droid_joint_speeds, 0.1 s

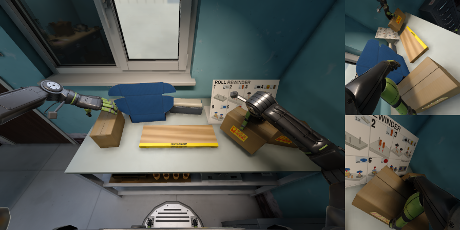R joints 46 56 -43 108 30 -106 81, 489 -396 178, -2 -7 -100, 59 -80 4, 96, tips 16 -14 121, 21 108 122, 4 103 125, -12 103 122, -28 101 104. L joints 97 62 -112 68 142 -61 -101, 545 379 181, 27 -2 -96, -10 99 -5, 96, tips 15 23 117, 21 -117 118, 4 -117 119, -13 -118 115, -28 -115 95. Torso joints 461. Base. Head 0 46. Camera 104 0 631, 70 0 -72, 0 -100 0

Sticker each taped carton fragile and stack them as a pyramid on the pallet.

[0.08, -0.01, 0.00, 0.25, 0.09, 0.22, -0.41, 0.07, 0.000, 0.000, 0.000, 0.000, 0.000, 0.000, 0.000, 0.000, 0.000, 0.000, 0.000, 0.000, 0.000, 0.000, 0.000, 0.00, 0.01, 0.00, 0.01, 0.00, 0.00, 0.00, 0.00, 0.000, 0.000, 0.000, 0.000, 0.000, 0.000, 0.000, 0.000, 0.000, 0.000, 0.000, 0.000, 0.000, 0.000, 0.000, 0.000, 0.000, 0.000, 0.00, 0.00, 0.00]
